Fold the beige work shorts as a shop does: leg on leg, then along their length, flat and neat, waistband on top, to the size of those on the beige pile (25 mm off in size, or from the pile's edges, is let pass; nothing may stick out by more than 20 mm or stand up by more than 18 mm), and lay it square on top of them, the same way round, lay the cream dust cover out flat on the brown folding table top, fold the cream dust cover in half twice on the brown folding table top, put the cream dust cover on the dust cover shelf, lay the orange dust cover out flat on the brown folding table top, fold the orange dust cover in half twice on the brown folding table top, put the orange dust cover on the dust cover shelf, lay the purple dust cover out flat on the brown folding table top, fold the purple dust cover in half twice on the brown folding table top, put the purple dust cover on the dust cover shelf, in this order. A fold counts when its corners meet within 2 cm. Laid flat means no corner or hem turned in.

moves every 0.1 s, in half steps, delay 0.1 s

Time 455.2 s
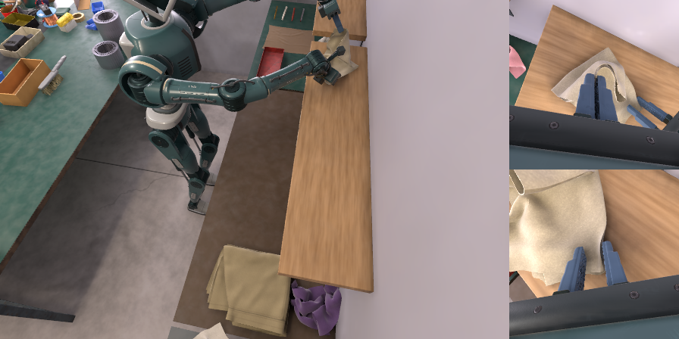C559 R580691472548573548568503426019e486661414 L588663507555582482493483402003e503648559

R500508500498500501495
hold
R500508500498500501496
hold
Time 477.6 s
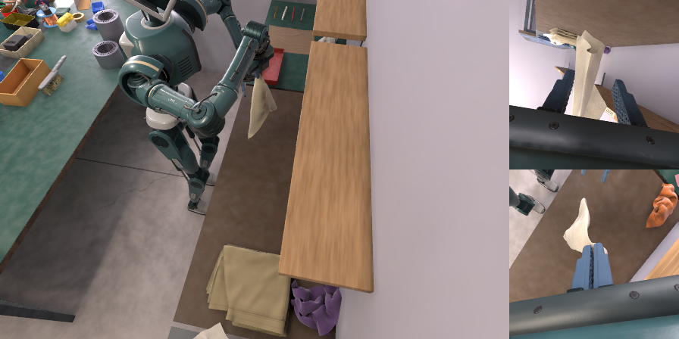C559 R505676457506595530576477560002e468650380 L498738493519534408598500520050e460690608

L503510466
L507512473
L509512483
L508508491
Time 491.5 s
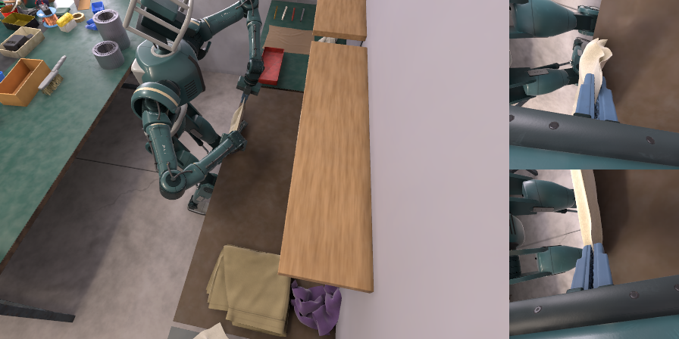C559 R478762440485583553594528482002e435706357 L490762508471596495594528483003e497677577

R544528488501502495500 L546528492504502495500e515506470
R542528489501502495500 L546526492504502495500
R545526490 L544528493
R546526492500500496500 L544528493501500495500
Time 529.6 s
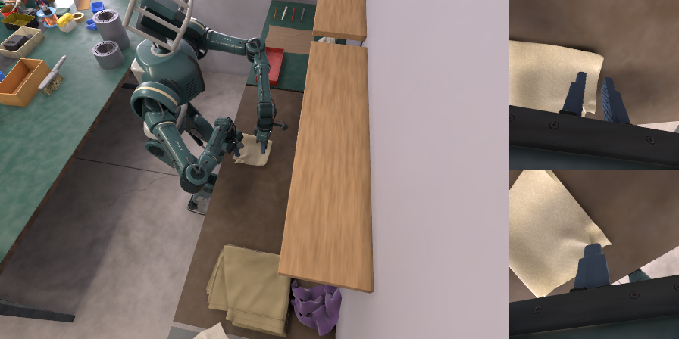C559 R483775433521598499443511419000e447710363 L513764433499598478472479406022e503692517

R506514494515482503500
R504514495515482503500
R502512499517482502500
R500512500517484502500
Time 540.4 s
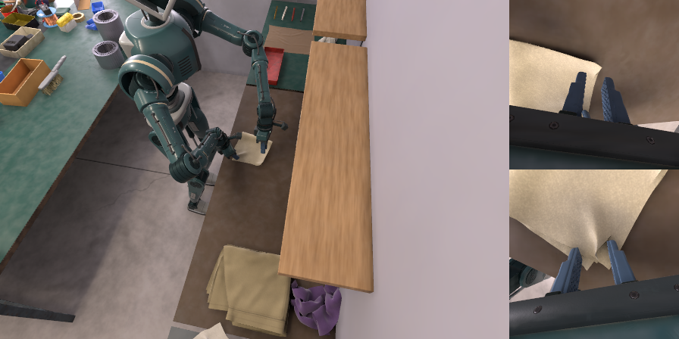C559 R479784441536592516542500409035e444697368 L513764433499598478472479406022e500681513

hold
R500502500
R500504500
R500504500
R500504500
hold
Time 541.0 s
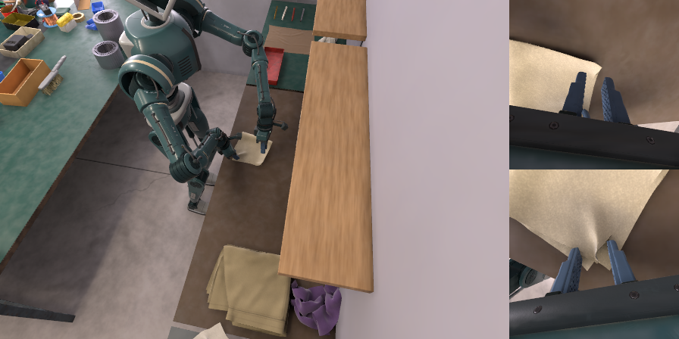C559 R479784441537592517542500409035e444698368 L513764433499598478472479406022e500681513

hold
R500504500500500500490
R500502500500500500490
R502504499500500500490
R501504497500500500490
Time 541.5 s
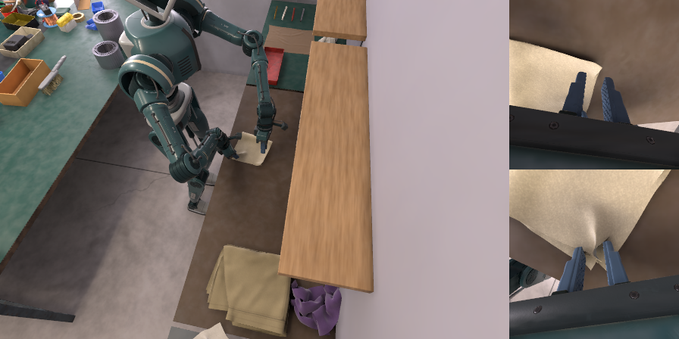C559 R479784442537591517542500409023e444698368 L513764433499598478472479406022e500681513

R501504497500500500490
R501504497498500501495
hold
hold
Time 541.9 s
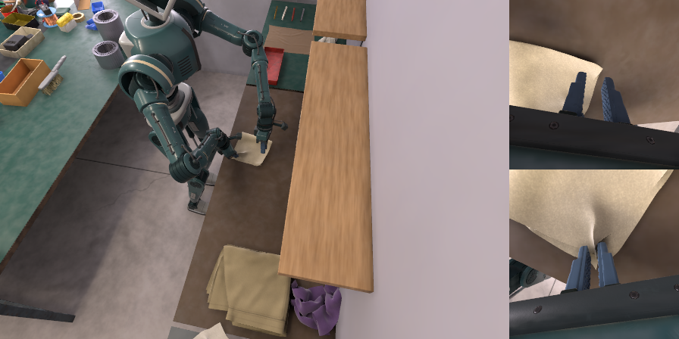C559 R479784441536592517542500409011e444698368 L513764433499598478472479406022e500681513

R501504497500502500500
hold
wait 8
R499494498
R499486498
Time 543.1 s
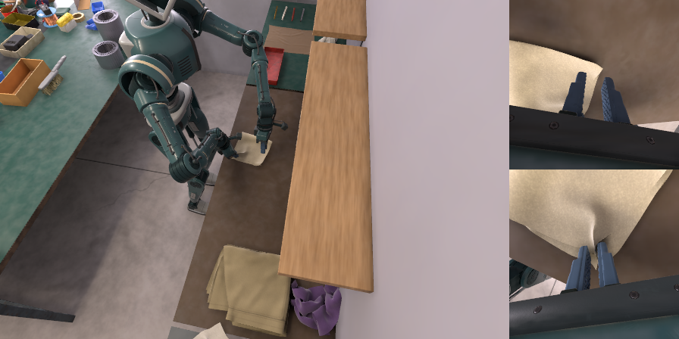C559 R479784441536591517541501409011e444697367 L513764433499598478472479406022e500681513

R504474502
R506466506
R505466509
R505470509
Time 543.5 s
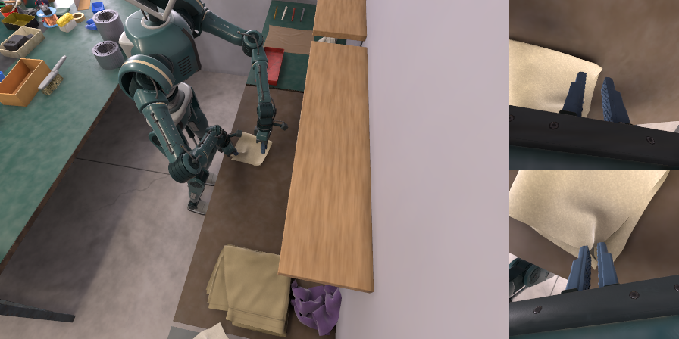C559 R480778442537592517541500409011e445695367 L513764433499598478472479406022e500681513

R502478508
R503484505
hold
hold
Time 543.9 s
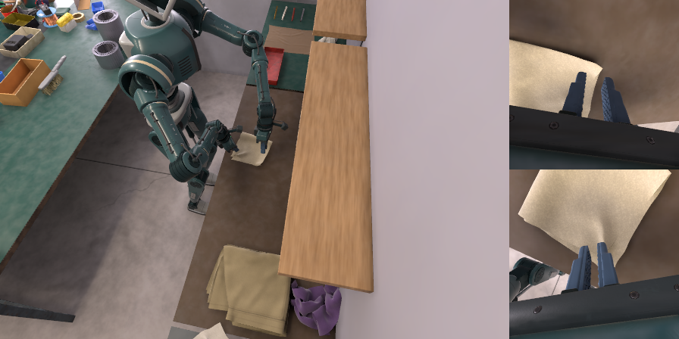C559 R480774444536592517541500409011e445694367 L513764433499598478472479406022e500681513

R500500500
hold
R500500500500500500489 L501500502500500500478
R498500501500502504500 L500500512
R497502499499506510500 L498500524
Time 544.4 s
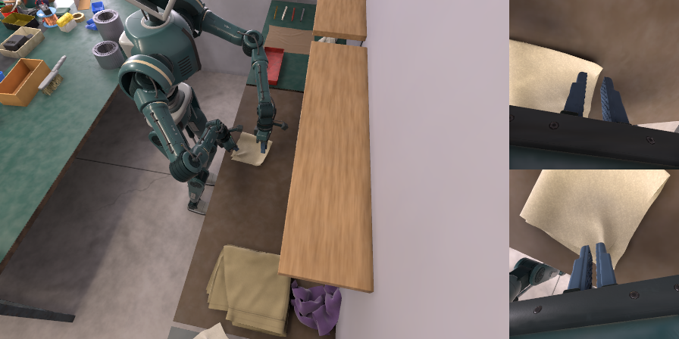C559 R480774444535592516540501408000e446694367 L513764435499598478472479406007e500680514

R496502500500512516500 L496500537498500504500
R494502501501516522500e522492510 L495502547
R494500501500516523500 L494502550498500504500
R493500500500516523500 L492504551496500505500
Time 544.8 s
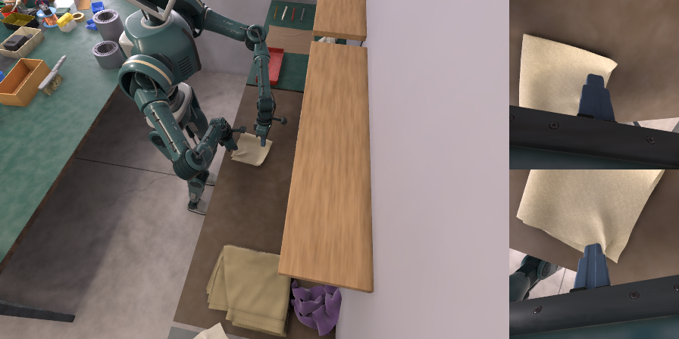C559 R479774444523596513531506405000e450692369 L511764443497597477473477407000e504679524

R493502500501518525500 L492504546496500505500
R494502501501518525500 L491504544498500504500e509492543
R494502501501516525500 L491504540498500504500
R493500500501516525500 L489506537498500504500
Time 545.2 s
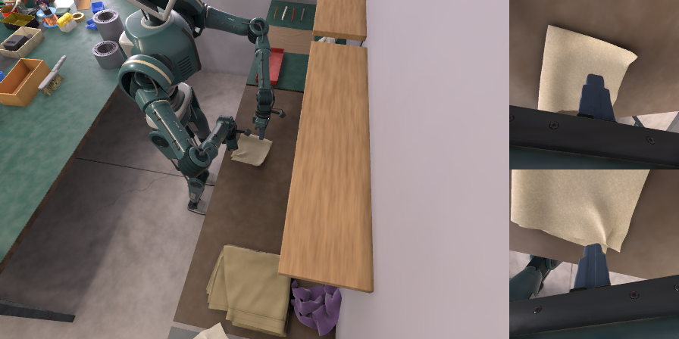C559 R478775444506599512516510402000e453692371 L510765453495596474474473407000e506678534

R491500501501518525500 L487506533496500505500
R492500502500516523500 L485506530
R494502501499514519500 L483508526498500504500
R494504501499510514500 L476512523
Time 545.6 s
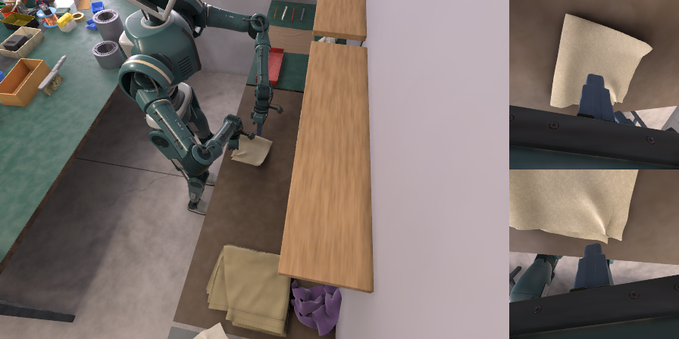C559 R476775444491599511502512401000e455692373 L506766460492596471475470408000e506679542

R494508501501506509500 L467518523498500501500
R494512501 L461522525
R494516501 L459526521
R492518502e503504505 L460530519e498510504
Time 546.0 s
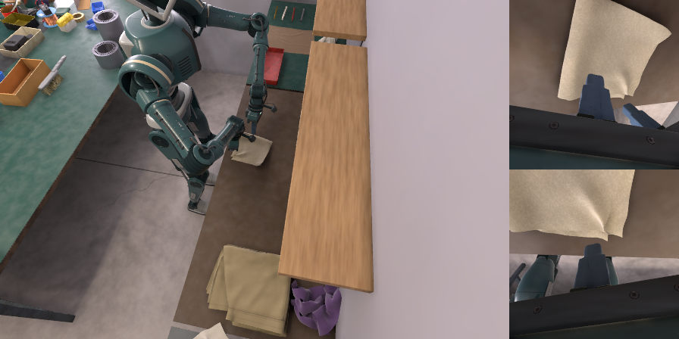C559 R475777444487598512499512401000e455694373 L498771464492595471475469408000e505681546

R494520501 L461534516
R497520502 L468536512
R497522502 L479538508
R498520501 L493536504
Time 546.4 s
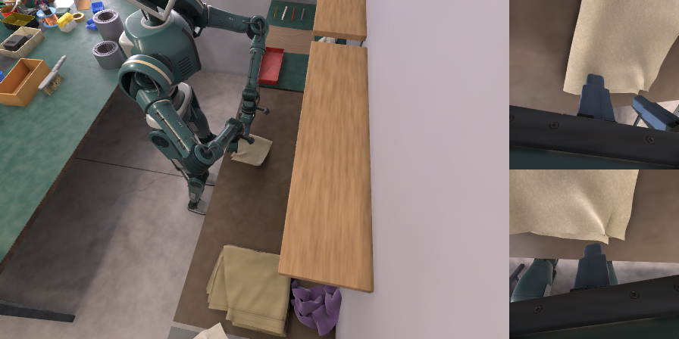C559 R474782445487598512499512401000e456695375 L491778467492595471475469408000e504685546

R500516500 L500530500
R502512499 L502520499
L500512500
hold
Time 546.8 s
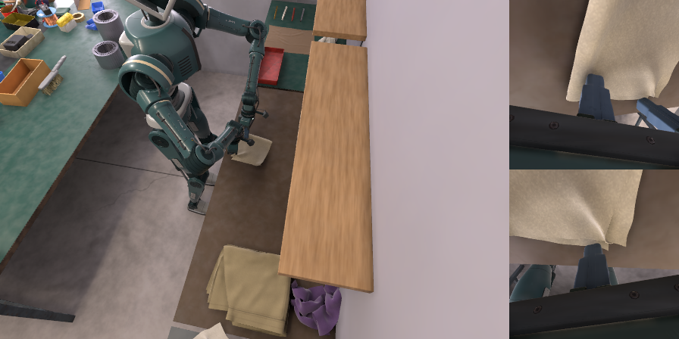C559 R474784445487598512499512401000e455697375 L491783467491595470475469408000e503688545

hold
R500500500
hold
L502500503
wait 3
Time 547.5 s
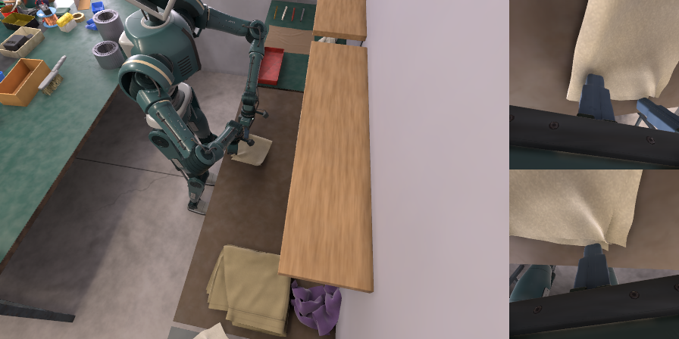C559 R474784445487598512499512401000e455697375 L491783467492595471475469408000e503688545

hold
L500502500
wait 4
R500502500
R500504500
R500504500
R500504500
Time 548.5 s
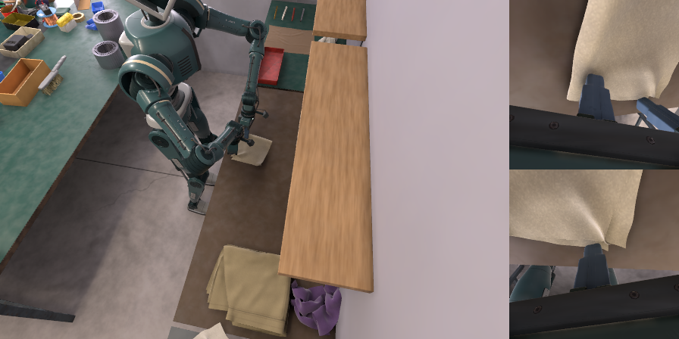C559 R474785444487598512499512401000e455697375 L491783467492595471475469408000e503688545

hold
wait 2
R501502497
R500502496
R500504493
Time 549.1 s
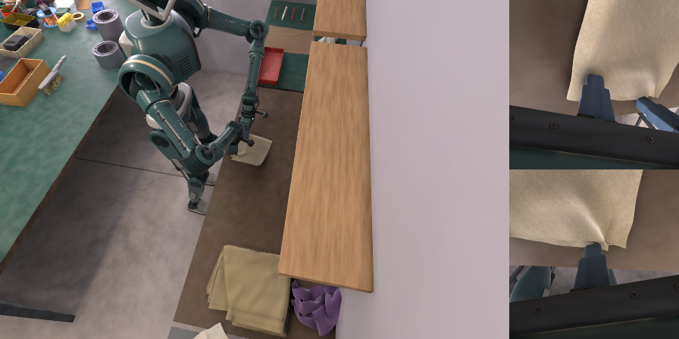C559 R474785444487598512499512401000e455697375 L491783467492595471475469408000e503688545

R502504492
R501504490
R501504490
R501504490
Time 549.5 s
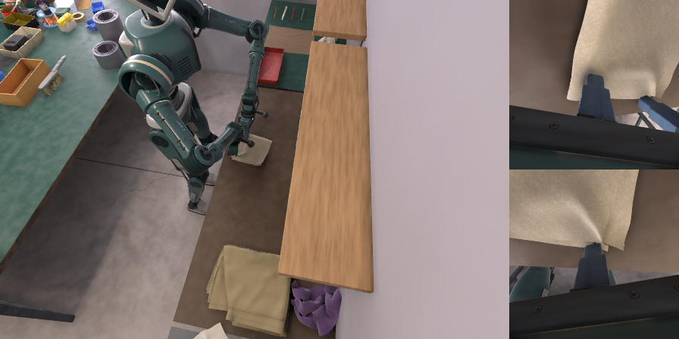C559 R474785443487598512499512401000e455697374 L491783467492595471475469408000e503688545

R501504490
R500504488
R500504488
R501504490
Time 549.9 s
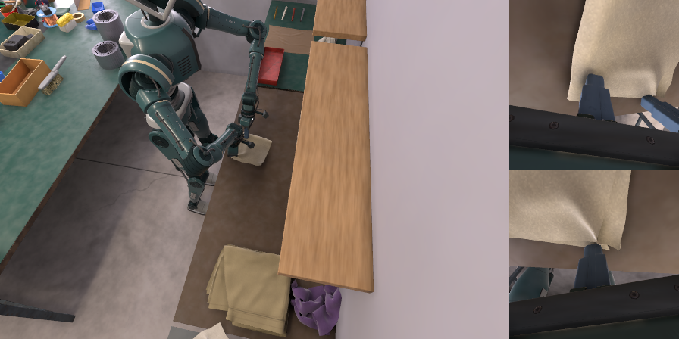C559 R474785442487598512500512401000e454696374 L491783467492595471475469408000e503688545

R501504490
R499504491
hold
hold
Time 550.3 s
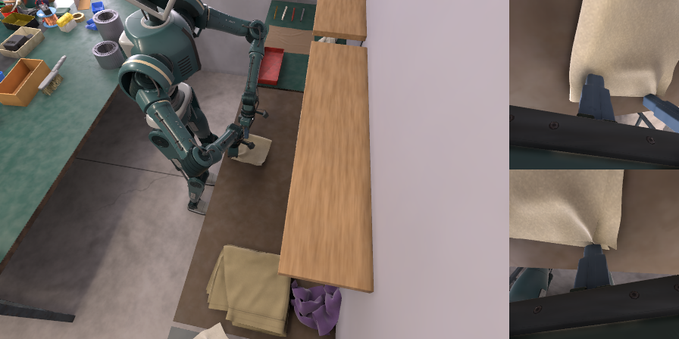C559 R474785441488598512500512401000e453696373 L491783467492595471475470408000e503688545

L502500499
R500500500500500500500
R499496498
R500490496498500501500 L500502500
R502478499
R505470504 L500500500
